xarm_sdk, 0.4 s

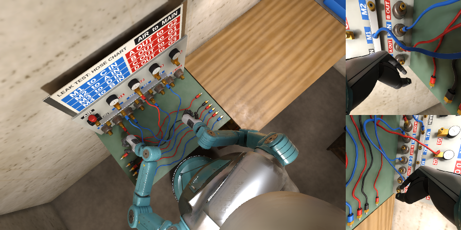R 391 -158 1026, 33 -64 -69, 87 49 -3, 7, tips 15 31 125, 16 62 126, 7 44 75. L 485 225 964, 18 66 -73, -97 26 0, 7, tips 15 -31 125, 15 -62 125, 6 -44 74. Base. Camera 236 106 2104, 19 -16 -97, -64 -77 0
right.set_servo_cartesian([390.6, -157.6, 1025.9, -177.6, 46.1, 121.0])
right.set_gripper_position(60)
right.move_thumb(15.3, 31.3, 124.6)
right.move_index(15.7, 62.3, 125.8)
right.move_middle(6.7, 43.9, 74.5)
left.set_servo_cartesian([484.6, 225.3, 964.3, 179.7, 43.5, -105.4])
left.set_gripper_position(61)
left.move_thumb(15.4, -31.0, 124.7)
left.move_index(15.4, -62.1, 125.4)
left.move_middle(6.4, -43.7, 74.0)
base.move(0.0, 0.0, 0.0)

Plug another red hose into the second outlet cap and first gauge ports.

right.set_servo_cartesian([397.8, -211.3, 986.9, -179.7, 45.8, 102.2])
right.set_gripper_position(64)
right.move_thumb(15.4, 31.0, 124.7)
right.move_index(15.6, 62.7, 125.9)
right.move_middle(6.7, 43.8, 74.6)
left.set_servo_cartesian([471.9, 232.8, 911.6, 181.7, 45.2, -90.0])
left.set_gripper_position(65)
left.move_thumb(15.7, -31.0, 125.1)
left.move_index(15.6, -62.4, 125.7)
left.move_middle(6.4, -43.6, 74.0)
